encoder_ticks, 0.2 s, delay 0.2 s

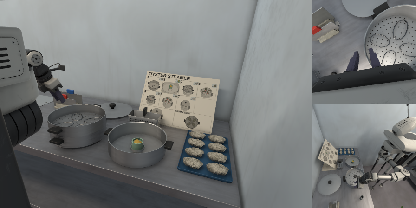R joints -98 99 88 109 80 64 3, 677 298 156, 41 -10 -91, -25 -97 -1, 31. Torso joints 623. Base. Camera 21 -374 483, 89 25 -37, 29 -95 6
933,3174,3051,3293,2961,2773,2086,31,623,0,0,2048

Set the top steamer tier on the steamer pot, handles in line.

942,3157,3080,3294,2990,2752,2081,31,623,0,0,2048
